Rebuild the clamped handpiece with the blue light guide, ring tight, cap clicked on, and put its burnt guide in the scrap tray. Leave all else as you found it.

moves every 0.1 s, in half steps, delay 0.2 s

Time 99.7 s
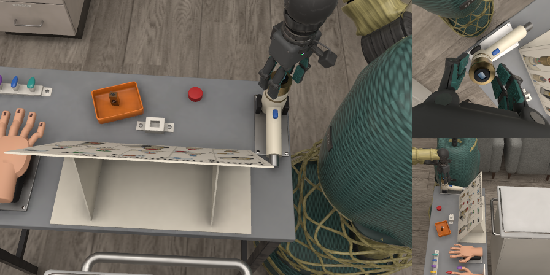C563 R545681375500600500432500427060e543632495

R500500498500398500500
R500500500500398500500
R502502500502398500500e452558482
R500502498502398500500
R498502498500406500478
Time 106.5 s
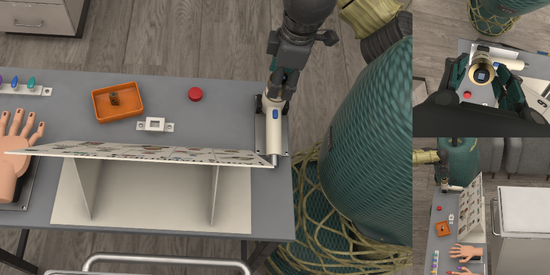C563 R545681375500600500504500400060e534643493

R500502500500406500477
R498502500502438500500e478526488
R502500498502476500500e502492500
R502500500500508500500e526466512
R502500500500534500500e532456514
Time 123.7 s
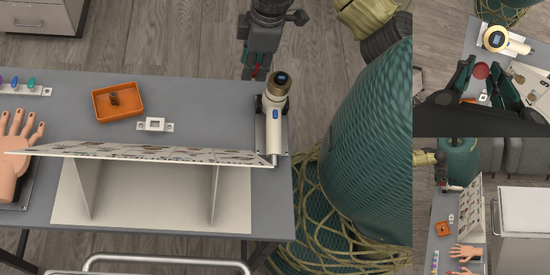C563 R534671377499600500495500400033e536641494

R534510492
R510520498
R500516500
hold
hold
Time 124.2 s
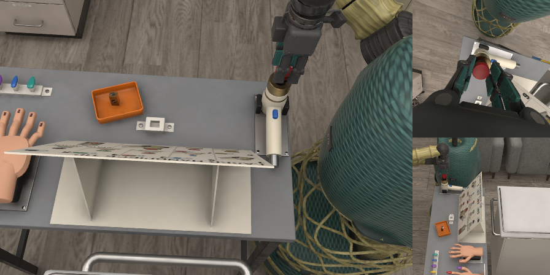C563 R545672375500600500496500400033e536638493

hold
R500502500
R500504498
R500508498
R500510500
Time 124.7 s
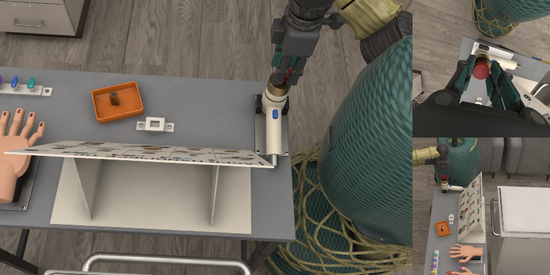C563 R545672375500600500495500400033e536638493

R500510500
R500510500
R500510498
R500510498
R502512500
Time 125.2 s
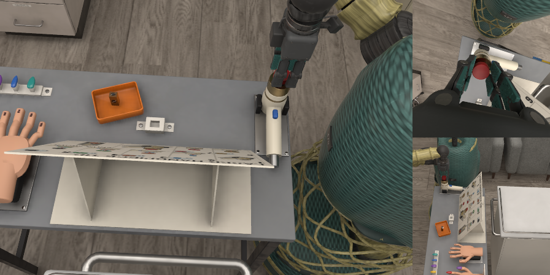C563 R545675375500600500495500400033e536639493

R500516500
R500518500
R502516500500500498500
hold
hold
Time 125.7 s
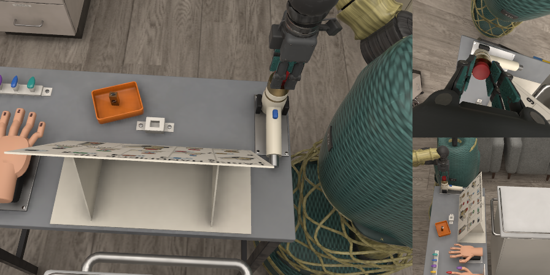C563 R545676375499600500495500400033e536640493

R502502498
R502496500
R502494500
hold
hold
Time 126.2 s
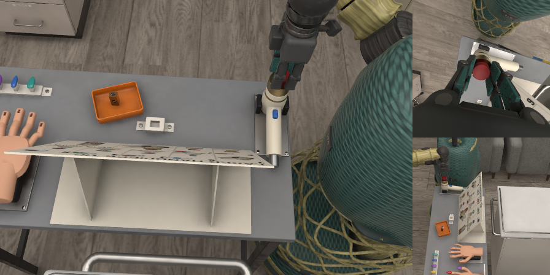C563 R545676375500600500495500400033e536640493

R500498500500500500529
hold
hold
R500496498
R500484498
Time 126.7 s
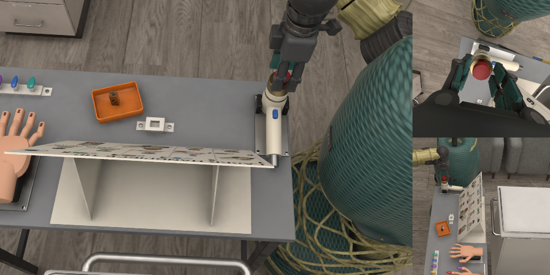C563 R545676375500600500495500400062e536640493

R502468500500500500508
R504448500e506482494
R508428502
R518422508
R532420514
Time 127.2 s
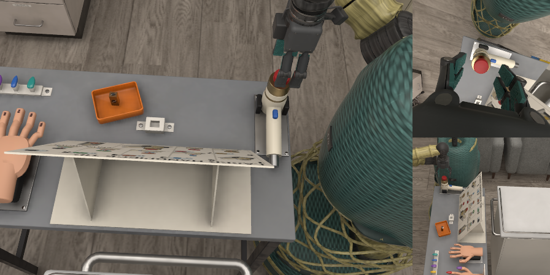C563 R546662375500600499495499400070e538635492

R540436518
R540454518
R532474514
R520488508
R508496504
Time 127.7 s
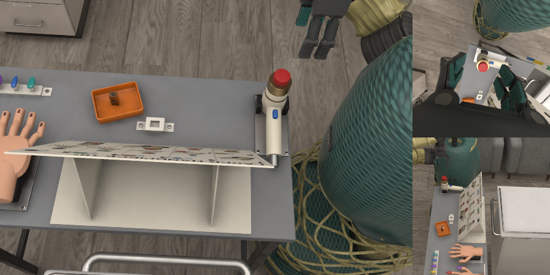C563 R555649379499600499495499400070e546627495

R502500500
hold
hold
R500500500
hold
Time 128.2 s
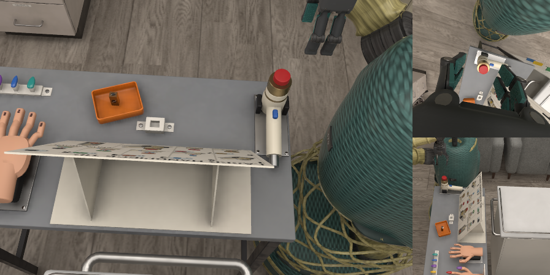C563 R556648380500600500495500400070e547627495

hold
hold
hold
hold
hold
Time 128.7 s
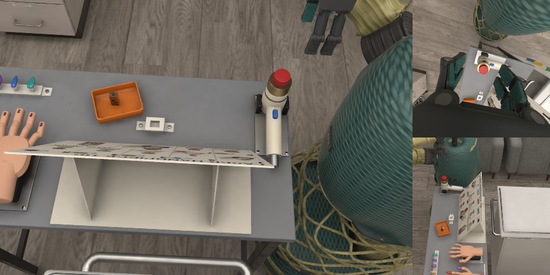C563 R556648380500600500495500400070e547627495

hold
hold
hold
hold
hold
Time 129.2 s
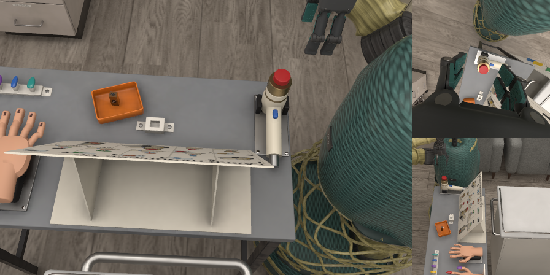C563 R556648380500600500495500400070e547627495

done
